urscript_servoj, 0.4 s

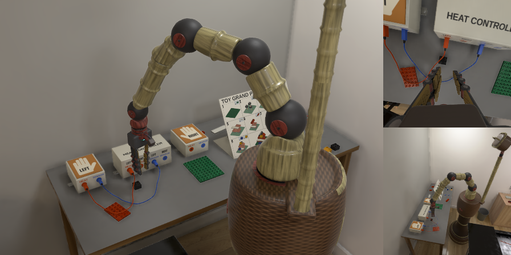R joints 22 35 37 78 0 28 16, 587 -227 117, 1 -1 -100, -61 -79 0, 33. Torso joints 400. Base. Camera 137 1182 1207, 14 -84 -52, -99 -16 0
servoj([0.3890, 0.6194, 0.6516, 1.3656, -0.0014, 0.4870, 0.2710])
rq_move(192)
set_torso([0.400])
set_base([0.000, 0.000, 0.0000])

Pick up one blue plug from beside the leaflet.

servoj([0.3796, 0.4269, 0.7644, 1.6082, -0.0044, 0.3290, -0.1792])
